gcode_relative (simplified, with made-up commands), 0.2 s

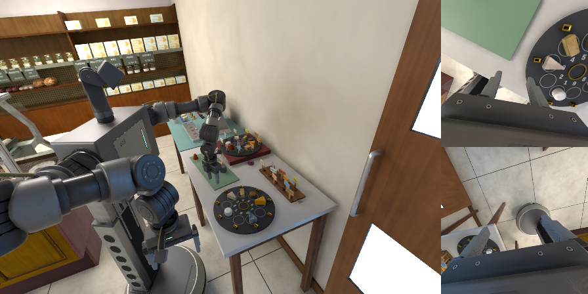R 410 -359 1141, 0 0 -100, -88 -47 0, 110. L 400 185 961, 0 0 -100, 78 -63 0, 52. Base. Camera 628 -663 1667, -17 85 -50, 99 14 -9

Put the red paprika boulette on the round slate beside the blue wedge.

T2 G91 G1 X-29.3 Y49.5 Z0.3
